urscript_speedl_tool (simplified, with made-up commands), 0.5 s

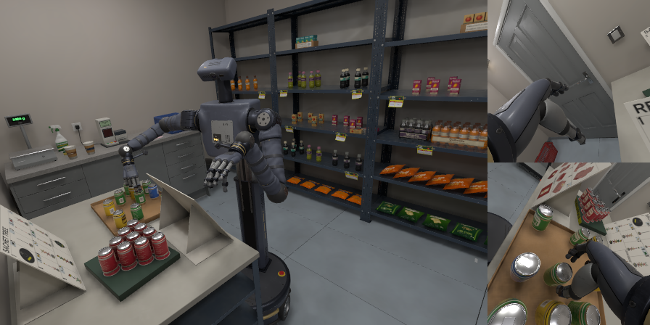R -652 589 1335, 0 100 0, 43 0 -90, 62, tips 15 8 124, 24 85 125, 6 85 125, -10 40 66, -21 39 59. L -123 366 792, -26 82 -51, 37 57 73, 96, tips 15 12 123, 21 -106 124, 4 -106 125, -13 -107 122, -28 -104 102. Base. Camera 694, -3 34 94, 100 9 0

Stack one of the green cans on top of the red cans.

right: speedl(in_tool([0.000, -0.001, 0.050, 0.00, 0.00, 0.00]), a=5)
right: rq_move(169)
right: set_thumb([0.000, 0.027, 0.000])
right: set_index([0.000, -0.028, 0.000])
right: set_middle([0.000, -0.029, 0.000])
right: set_ring([0.000, 0.000, 0.000])
right: set_little([0.000, 0.000, 0.000])
left: speedl(in_tool([0.000, 0.000, 0.000, 0.00, 0.00, 0.00]), a=5)
left: rq_move(0)
left: set_thumb([0.000, 0.000, 0.000])
left: set_index([0.000, 0.000, 0.000])
left: set_middle([0.000, 0.000, 0.000])
left: set_ring([0.000, 0.000, 0.000])
left: set_little([0.000, 0.000, 0.000])
set_base([0.000, 0.000, 0.000])
